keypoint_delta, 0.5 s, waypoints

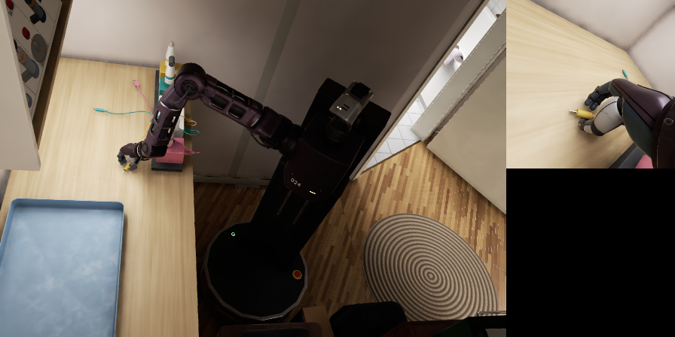R -139 1276 942, -4 100 -5, -76 0 65, 25, tips 13 21 104, 20 59 105, 5 59 105, -8 33 55, -18 33 50. Base. Camera 1290, 19 77 61, 97 -24 0

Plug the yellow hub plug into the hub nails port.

R500500501496499501505500494t500502500i500496500m500497500r500500500l500500500 B500500500
